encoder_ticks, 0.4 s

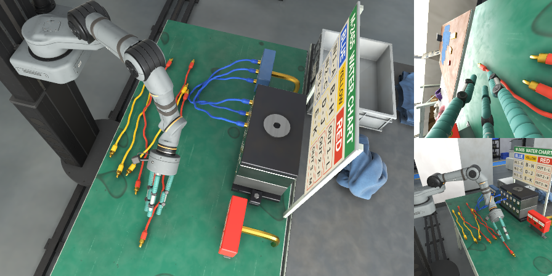R joints -13 44 71 93 86 -56 -154, 531 -409 62, -2 -82 -57, -86 31 -41, 33. Torso joints 830. Base. Camera 717 -647 1081, -6 48 -88, 97 23 6
1904,2554,2860,3101,3031,1407,300,33,830,0,0,2048

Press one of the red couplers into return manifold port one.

1957,2541,2887,3056,2998,1428,278,33,830,0,0,2048
